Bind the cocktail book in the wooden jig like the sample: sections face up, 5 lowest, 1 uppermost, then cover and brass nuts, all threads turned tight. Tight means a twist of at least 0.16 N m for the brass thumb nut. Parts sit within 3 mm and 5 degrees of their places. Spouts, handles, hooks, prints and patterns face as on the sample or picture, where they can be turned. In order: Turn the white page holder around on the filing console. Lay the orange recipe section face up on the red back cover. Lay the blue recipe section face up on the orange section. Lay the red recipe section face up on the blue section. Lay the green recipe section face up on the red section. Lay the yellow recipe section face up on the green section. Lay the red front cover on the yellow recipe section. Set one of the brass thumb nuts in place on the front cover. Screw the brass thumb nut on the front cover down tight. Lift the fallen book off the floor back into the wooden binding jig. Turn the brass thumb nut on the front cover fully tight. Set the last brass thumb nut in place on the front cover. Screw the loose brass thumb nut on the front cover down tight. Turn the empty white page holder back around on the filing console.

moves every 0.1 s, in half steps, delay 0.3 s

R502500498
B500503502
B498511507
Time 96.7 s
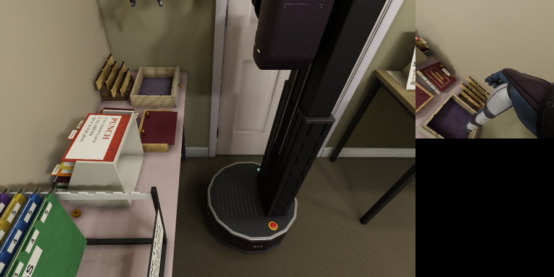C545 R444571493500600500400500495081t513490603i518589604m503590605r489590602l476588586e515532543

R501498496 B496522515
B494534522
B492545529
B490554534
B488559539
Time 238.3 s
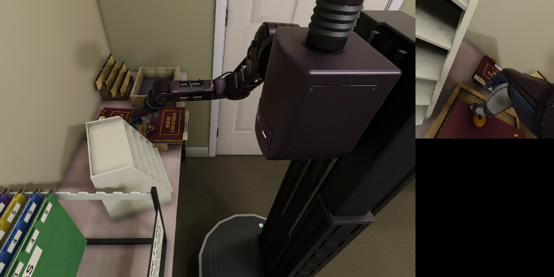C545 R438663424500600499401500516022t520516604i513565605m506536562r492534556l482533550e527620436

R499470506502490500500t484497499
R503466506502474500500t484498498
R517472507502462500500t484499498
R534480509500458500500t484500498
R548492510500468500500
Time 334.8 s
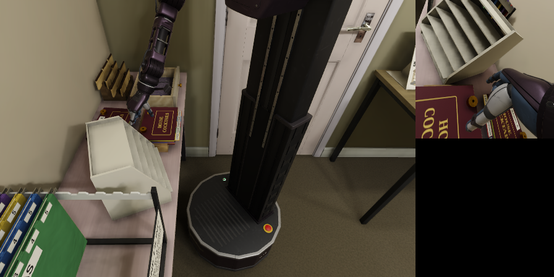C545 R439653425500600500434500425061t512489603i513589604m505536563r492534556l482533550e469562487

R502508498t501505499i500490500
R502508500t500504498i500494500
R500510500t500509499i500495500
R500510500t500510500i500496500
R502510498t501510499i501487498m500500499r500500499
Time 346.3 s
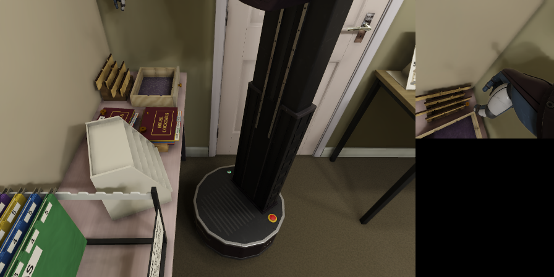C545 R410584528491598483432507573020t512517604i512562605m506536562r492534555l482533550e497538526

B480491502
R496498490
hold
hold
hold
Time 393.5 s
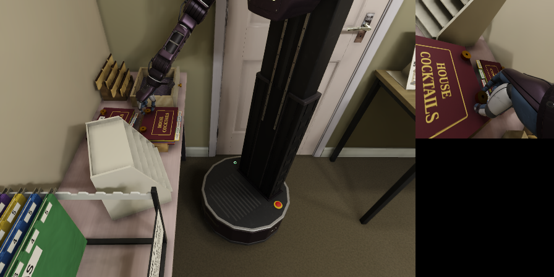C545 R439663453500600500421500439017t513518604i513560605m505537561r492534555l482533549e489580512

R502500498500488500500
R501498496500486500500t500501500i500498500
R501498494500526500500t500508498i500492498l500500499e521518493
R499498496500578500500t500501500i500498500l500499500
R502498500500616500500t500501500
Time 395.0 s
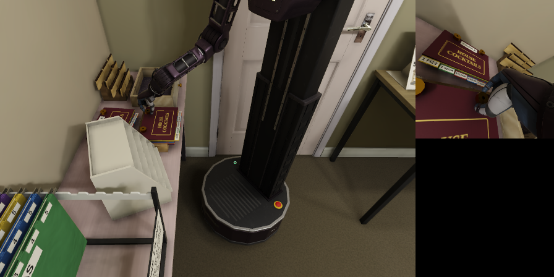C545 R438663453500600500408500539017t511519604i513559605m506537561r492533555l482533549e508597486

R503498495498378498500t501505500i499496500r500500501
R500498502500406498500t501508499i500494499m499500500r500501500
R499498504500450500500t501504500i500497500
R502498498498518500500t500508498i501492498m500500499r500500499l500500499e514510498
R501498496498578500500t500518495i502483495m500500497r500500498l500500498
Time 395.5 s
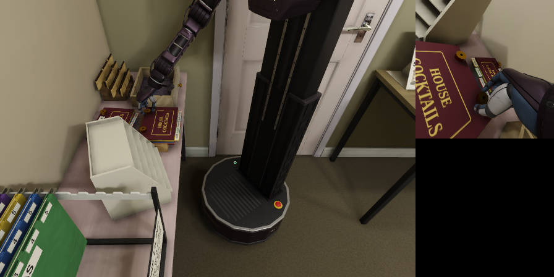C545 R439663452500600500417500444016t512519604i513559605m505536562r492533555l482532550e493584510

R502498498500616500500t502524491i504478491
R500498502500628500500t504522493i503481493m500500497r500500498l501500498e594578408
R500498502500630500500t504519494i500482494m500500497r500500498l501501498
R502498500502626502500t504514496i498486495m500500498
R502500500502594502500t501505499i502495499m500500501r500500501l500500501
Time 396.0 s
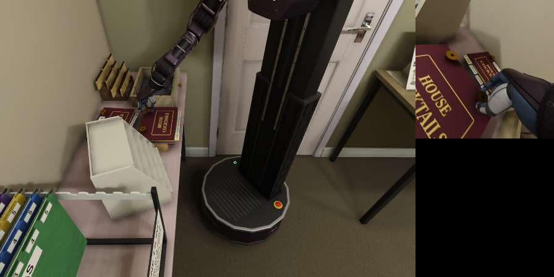C545 R438663453501600500402501479010t511523604i518555605m505536559r492534553l482533548e498588507

R502498500502552502500t498500499i505501500
R500498500502482500500t498498499i503502500m500500502e494496523
R500498500500422500500
R502500500500384500500i501501500
R504500499500372500500t500501500i501499500e443442621
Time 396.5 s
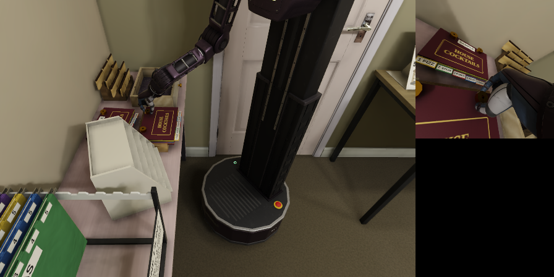C545 R439663453500600500414500550013t511521604i517556605m505536559r492534553l482533548e508597484

R503500495500370500500
R501498496500376500500t502502501i497500500m500500503r500500502l500500502
R500498500498406498500t502503500i495499499
R501498504498450498500t502515497i497489497m500501500r499500500l500501500
R502498500498518498500t502525491i501479492m500500497r500500497l500500498e512508498
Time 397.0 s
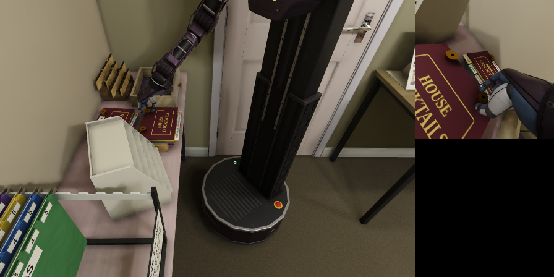C545 R439663453500600501408500460013t511521603i518556605m505536559r492534553l482533548e498588506

R502498498500578500500t502526490i503476490
R500498500500616500500t502525491i503477491m500500497l501500498e603582439
R500498502500628502500t503522492i502479492m500500497r500500498l501501498
R500498502502630502500t503518494i502483494r500500498e569562387
R502500502502624500500t501512497i502488497l500500499
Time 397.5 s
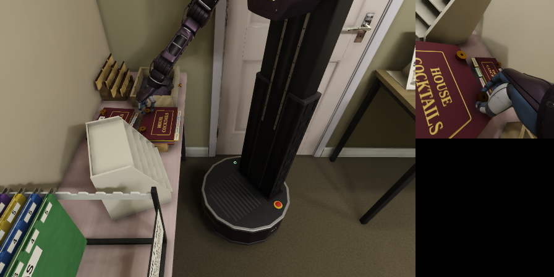C545 R439663453501600500408500460009t512524604i514555604m505536559r492534552l482533548e493583510

R502500502502594500500t500504499i502496499m500500501r500500501l500499500
R502498502502552502500t499499500i501501500l500499501
R502498502502482502500t499497500i500503500l500500501
R502500500500420500500
R502500500500382500500e467462621
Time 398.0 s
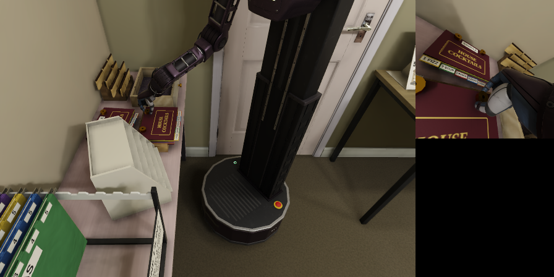C545 R438663453500600499413501549011t513523604i514556605m505536557r492534551l482533546e508597487

R502498498500370500500i500499500
R503498495500370500500
R503500495498376498500t500502500i499498500m500500505r499500504l500500503
R502498500498404498500t501507499i500496499m500500504r499500503
R501498504498448500500t502517495i502486496m500500501r500501500l500500501e435448523
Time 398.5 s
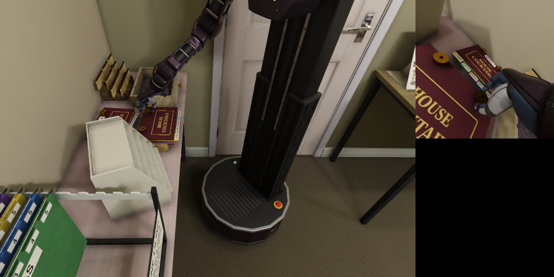C545 R438663453500600501402500481015t512520604i514558605m505537557r492534552l482533547e503592502

R502498500498518500500t502526490i503477491m500500497r500500497l500500498
R501498496500578500500i503477491l501500498e572556470
R502496500500616500500t501523492i503479492m500500497r500500498l501500498
R500496502500626500500t502520493i503481493m500500497r500500498l501501498
R500498502500630500500t503517495i501484495r500500498
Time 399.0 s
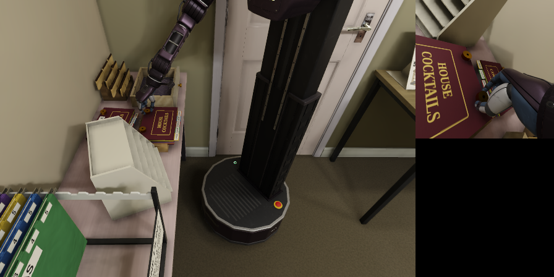C545 R438663453500600500417500444009t513524604i513556604m505536559r492534553l482533548e488580512

R500500502502622500500t502512497i502490498l500500499e541546380
R502500502502594502500t500504499i501497499m500500501r500500501l500499500
R502498500502552502500t499499500i500501500l500500501
R502498500502480502500t499497500i500503500l500500501
R502498500500420500500
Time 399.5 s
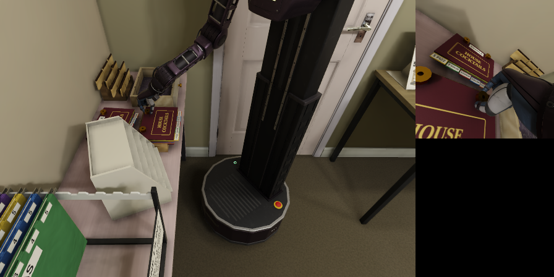C545 R438663453501600499408501539010t513523604i514556605m505536555r492534550l482534546e507596491

R502500502500380500500i500502500e467460623
R504500499500372500500i499499500
R503500495500370500500
R505498493498378498500t500498500i500499500m500500501r500500501l501500501
R502498500498418498500m500500502l500500501
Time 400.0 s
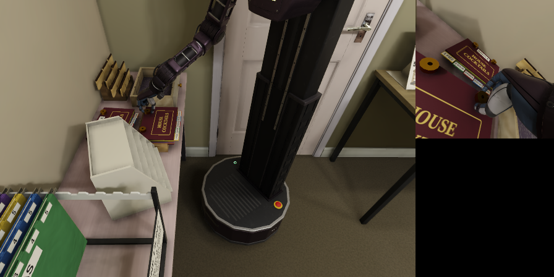C545 R438663453500600500400500502015t513520604i514559605m505536557r492534551l482533547e506594496

R501498504498462500500t500498500i500502500m500500504r500500502l500500501
Rm500500504l500500501
Ri499502500r500500502l500500501
Rr500500502l500500501
Rm500500501l500500501
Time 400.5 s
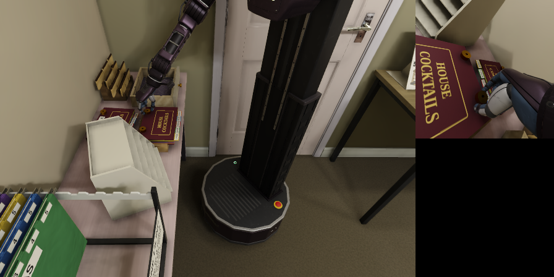C545 R438663453500600500421500439017t512518604i513559605m505536560r492534553l482533548e489581512

R502498500500498498500t500504500i500497500l501499501
R502498498500488500500t501507499i501495499
R500498498500486500500t500503500i500497500e474480502
R499500496500526500500t501508499i501492499m500501500
R499500496500580500500t501518495i502483495m500500498r500500498l500500498e572558470
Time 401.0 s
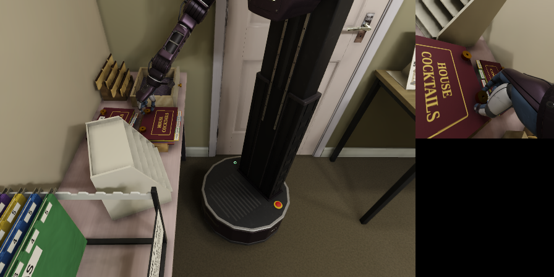C545 R439663453500600500422500438015t512520604i513559605m505536562r492534555l482533549e489580512

R502500500500618500500t503527489i504476490m500500497
R502498502502630500500t504522491i503480492r500500497l501500498
R501498504502630500500t504520494i503482494m500500497l501500498
R500498502502624502500t502514496i502487496m500500498
R502498500502594502500t500505499i500496499m500500501r500500501l499500500
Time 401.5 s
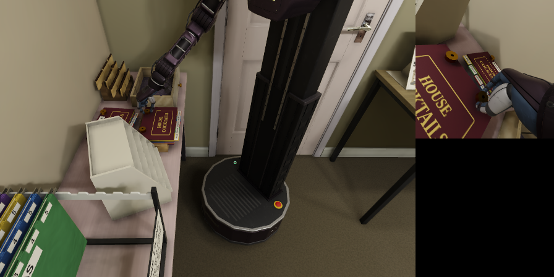C545 R438663453500600499402500480009t512524604i513555604m505536560r492534553l482533548e497587507

R502500500502552502500t499500500i499501500l500500501
R500500500502482500500t500498500i500503500l500500501e493494521
R500500502500422500500l500500501
R502498502500384500500
R504498499500374500500i500499500e444442619
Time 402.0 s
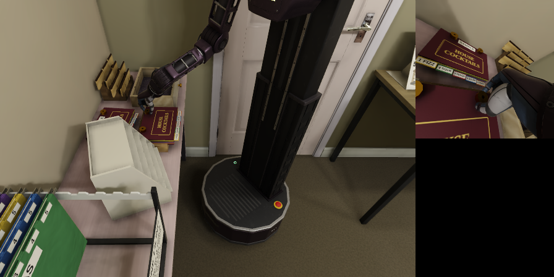C545 R438663453500600500413500550012t511522604i512557605m505536559r492534553l482533547e508597485

R503498495500370500500t499501499i500499500
R504500497500378500500t500502500i500499501m500500503r500500502l500500502
R500500502498406500500t501508499i501495499m500500502
R501498504498448498500t502519495i502484495m500500499r500501499l500501499
R502498500498518498500t503527490i504476490m500500497r500500497l501500498e508506499
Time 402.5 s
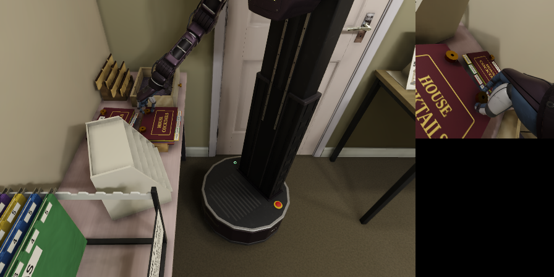C545 R438663453500600501408500461014t512521604i513558605m505536560r492534553l482533548e498588506

R502498498500578498500t501523491i503479492l501501498
R502498498500616500500t501522492i500480493m500500497r500500498l501501498
R500498500500626502500t506522492i496480492r500500498
R500498502502630502500t507520493i499482493m500500497r500500498l500500498e571564389
R501500504502624502500t504513496i500488496l500500499
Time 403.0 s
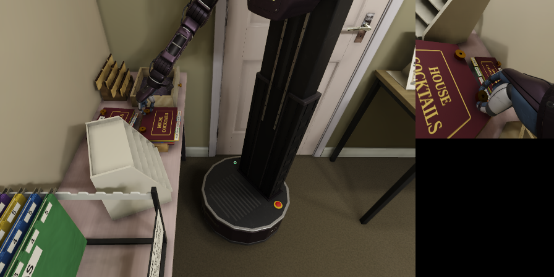C545 R438663453501600500408501460008t510525603i518555605m505536559r492534552l482533547e492583510

R500498502502594500500t499505499i502496500m500500501r500500501
R502498500502550500500t496500499i502501500l500500501
R500498502502480500500t496498499i502503500
R500500502500420502500i501503500e487480583
R502500502500382502500t498499500i501502500
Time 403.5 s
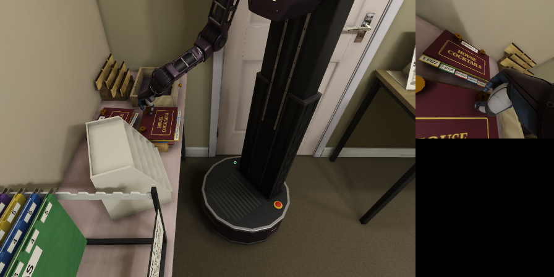C545 R438663453501600499413501548011t513523604i513556605m506536556r492534551l482534545e507597487

R504500499500372500500i500499500
R503498495500370500500t498501500i500498500e414426603
R503498495498376498500t502502501i497498501m500500505r500500504l500499504
R502498500498406498500t503506499i498497499r500500503l500499503
R501498504498448498500t503516496i500487496m500501501r499500500l500500501
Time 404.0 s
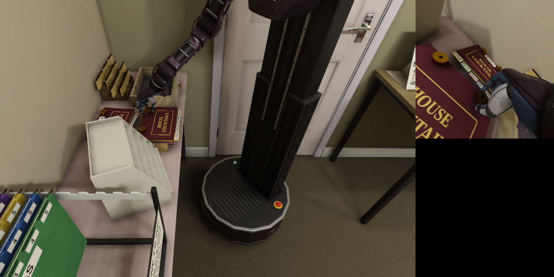C545 R438663453500600501402500481015t510520604i515558605m505536557r492534552l482534546e502591502

R504500497498516498500t500501500i499500500m500501501r499500501l500500501e514510498
R504498497500576500500t499503500i500498500
R502498500500616500500t500509498i501492498m500500499r500501500l500500499e604584440
R503498504500628502500t502516496i502487496m500500497r500500497l501500498
R500500502500630502500t502512497i501489497e569564387
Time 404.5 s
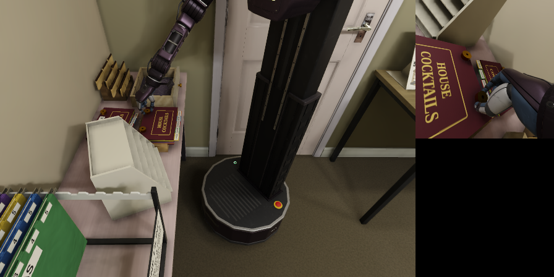C545 R438663453501600500417500444013t512521604i513556605m506537561r491534554l482533549e487579512

R502500500502624502500t501508498i501493498r500500499
R502500500502594500500t500502500i500498500m500500501r500500501l500500501
R502500498502550500500t499499500i500502500m500500502
R502500500502480500500t500497500i500503500r500500501
R500500500500420502500t500497500i500503500e485480583
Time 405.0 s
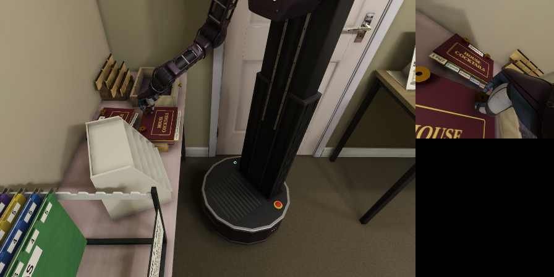C545 R438663453500600499408500539012t512522604i513555605m506537559r491534553l482533548e506596492

R502498500500382500500
R504498497500372500500
R503498495500370500500e416426603
R503500495498376498500t501502500m500500502r500500502l500500501
R502500502498406498500t501509498i501494499m500500501r500500501
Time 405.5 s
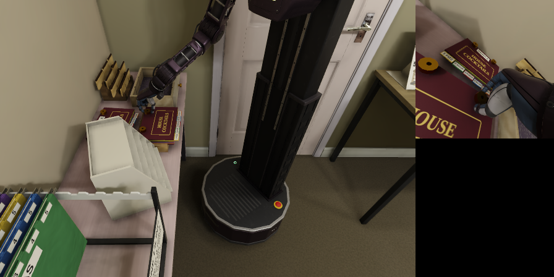C545 R438663453500600501400500502017t512518605i513559605m506537560r492534554l482533549e505594497

R501498504498450498500t500503500i500498500m500500502r500500501
R504498497498518500500t501510498i501493499m499500500e514510498
R501498496500576500500t501519494i502484495m500500497r500500498l501500498
R502498498500616500500t502525491i503478492m500500497
R502498502500626500500t503520493i503482493m500500497r500500497
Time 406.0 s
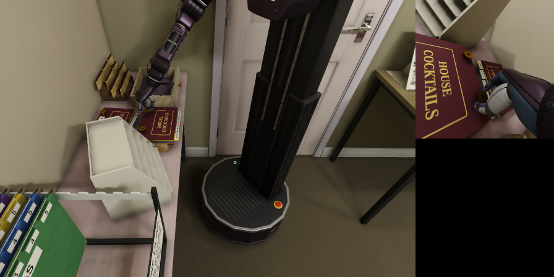C545 R438663453500600500424500435013t514521604i513557605m506537562r492534555l482533550e486579512

R502498502500628502500t503518495i503484495m500500497l501500498e569562391
R500498502502622502500t502512497i502489497m500500498
R500498500502594502500t500504499i499496499m500500501r500500501l500500501
R502498498502552500500t500499500i499501500
R500500500500482500500t500498500i499503500
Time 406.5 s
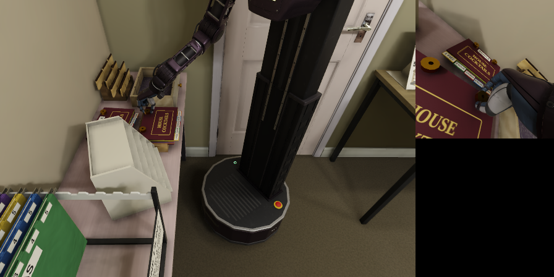C545 R438663453500600499402500521010t513523604i515555605m505537557r492534552l483533547e504594497

R500498500500420500500t500498500i499503500
R502498500500382502500e469462619
R504498497500372500500i499500500
R504500497500370500500t499500499
R504500497500378498500t500499500i500501500m500500501
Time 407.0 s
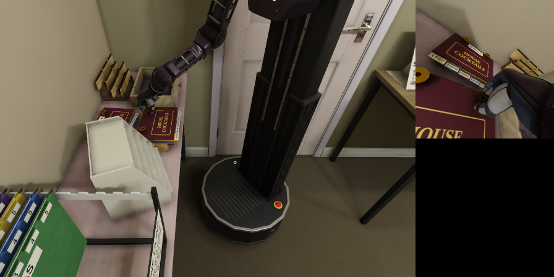C545 R438663453500600500402500522016t513520604i513559605m505537559r492534553l482533548e506596491

R502498500498418500500m500500502r500500501l500500501
R500498502498462498500t500498500i500502500r500500502
Rt500499500m500500502l500500501
Rl500500501
R502498500500500500500
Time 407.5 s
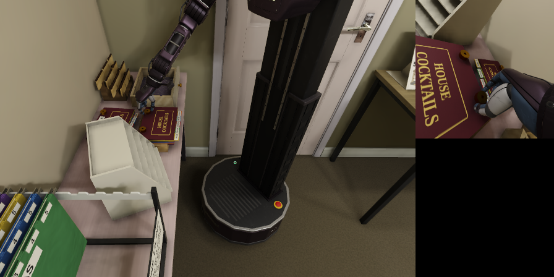C545 R438663453499600500420500440017t513519604i513560605m505537560r492534554l482533549e490581511

R502498500500494500500t500502500i500498500m500500501
R502498498500482500500t501512498i501489498m500500499r500500499l500500499
R501500496500504500500t500503500i500498500m500500501r500500501l501500500e496498499
R501500496500554500500t501512497i502489497m500500499r500500499l501500499e550540484
R502500498500602500500t501521493i503480493m500500497r500500497l501500498
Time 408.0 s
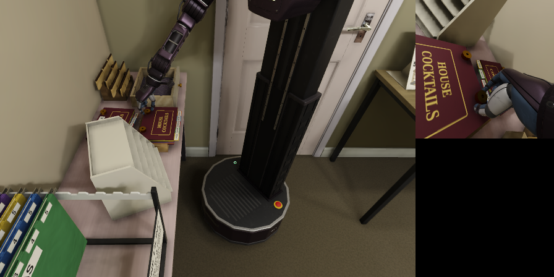C545 R438663453500600500423500436017t513519604i513560605m505536562r492534555l482533550e488579512

R502498502500624502500t504527489i504476490m500500497r500500497e603584426
R500498502502630502500t505525490i503478491m500500497r500500498l500500498
R500498502502630502500t505524491i504479492m500500497r500500498l500500498
R500498500502612500500t502512497i502489497m500500499r500500499l500500499
R500498500502578502500t499500500i499500500m500500502r500500501l500500501
